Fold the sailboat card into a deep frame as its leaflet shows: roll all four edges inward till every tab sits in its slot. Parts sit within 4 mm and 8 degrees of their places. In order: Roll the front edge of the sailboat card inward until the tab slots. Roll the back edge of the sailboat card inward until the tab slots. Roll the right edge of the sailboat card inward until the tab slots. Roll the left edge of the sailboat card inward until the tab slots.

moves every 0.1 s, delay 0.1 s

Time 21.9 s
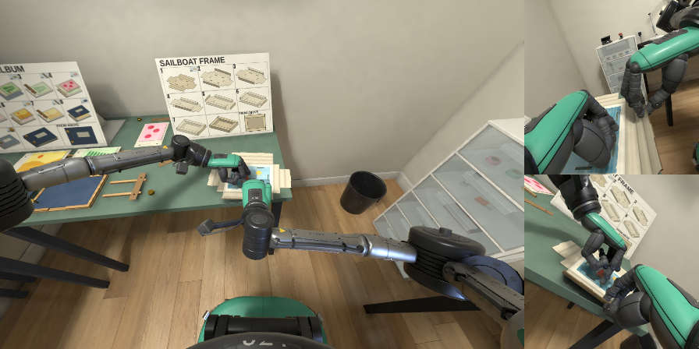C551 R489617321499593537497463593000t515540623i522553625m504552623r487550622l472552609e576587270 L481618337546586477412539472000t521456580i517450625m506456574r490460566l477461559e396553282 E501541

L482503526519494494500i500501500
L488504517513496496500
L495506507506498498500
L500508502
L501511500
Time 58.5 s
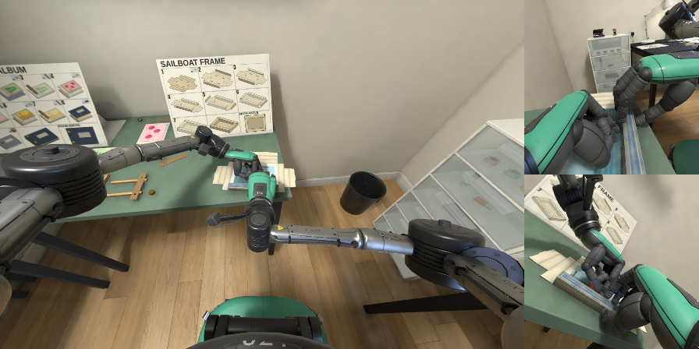C550 R493617333503585553504447585015t515531625i521562625m504559624r487562621l472564609e576584273 L491620341537580453407528475000t521456580i518454624m506456574r490460566l477461559e418557293 E501541

R500501509497501500500m500502502 L499517494i498496501
R500500508t501503499m500502501 Li498495501
Rt501505499m500502500
Rt502508498
Rt502509498 Li498495502
R501500504t502510498
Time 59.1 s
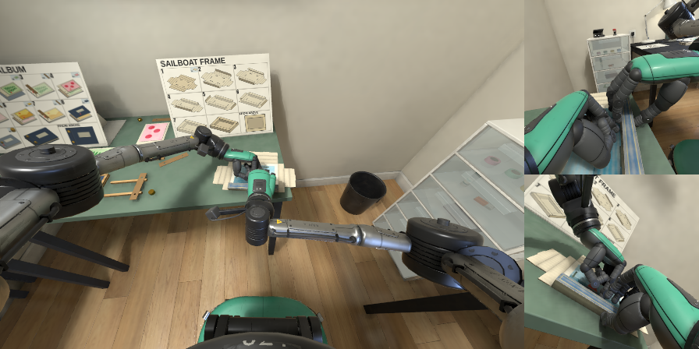C550 R493617335503587550505450586021t514526625i521562625m504562626r487562621l472564609e575584274 L491620341537580453407528475000t521456580i517453624m506456574r490460566l477461559e417556293 E501541

R501500500501500500500t502511498 L500517496
R500499496503500500500t502512498 L500517497i499497501
R500499496504500500500t502511498 Li498495501
R499498497504500500500t501509498 L500517497i498496501
R499498498504500500500
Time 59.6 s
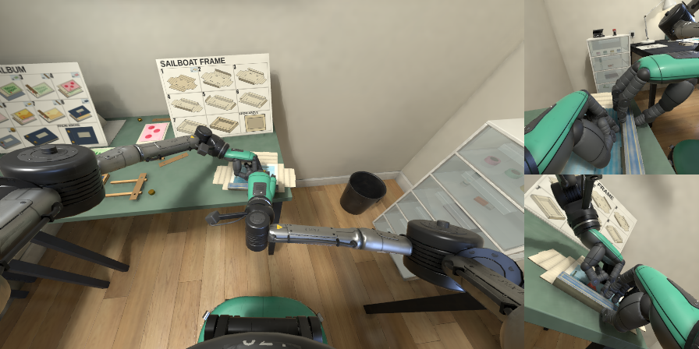C550 R493617333503585553505447585014t516533624i521562625m504562626r487562621l472564609e575585273 L491620341537580453407528475000t521456580i517453624m506456574r490460566l477461559e417557293 E501541

R500497500504500500500 Li498494502
R501499502503500500500t500502499
R500501503t500497501 L499517497
R500501504t499495501 L499517496
R500501506500500500500t499494501
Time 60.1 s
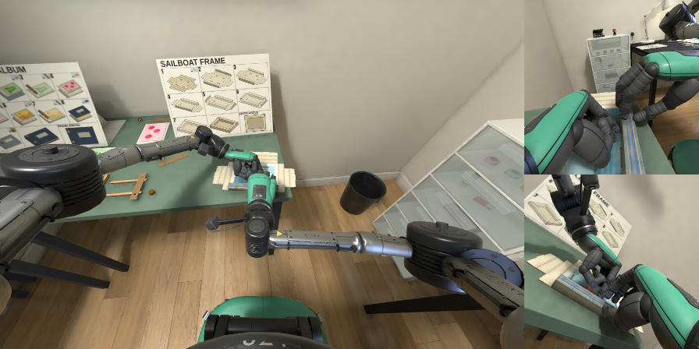C550 R493616332503581558505442581009t516538623i521562625m504562626r487562621l472564609e575585273 L491620341537580453407528475000t521456580i517453624m506456574r490460566l477461559e417557293 E501541

R501502508501500500500t499494501 L499518495
R501502509e500497504 L500518494
R502504512t500496501e499496504 L500518493
R502505514 L500519493
hold
